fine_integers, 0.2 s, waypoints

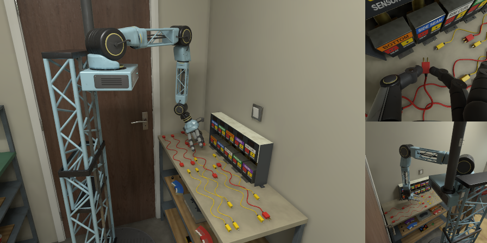R 579 327 74, 52 -20 -83, -35 -94 1, 15, tips 0 -20 175, 30 125 157, 0 18 177, -30 125 156. Base. Camera 286 -1076 737, 11 94 -34, 99 -11 2
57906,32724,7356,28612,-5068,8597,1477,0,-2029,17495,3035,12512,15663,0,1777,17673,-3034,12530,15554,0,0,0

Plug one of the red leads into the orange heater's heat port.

57868,35042,7229,29494,-2237,8998,27,0,314,16413,3034,12664,15581,0,-1714,15794,-3034,12536,15546,-1,0,15
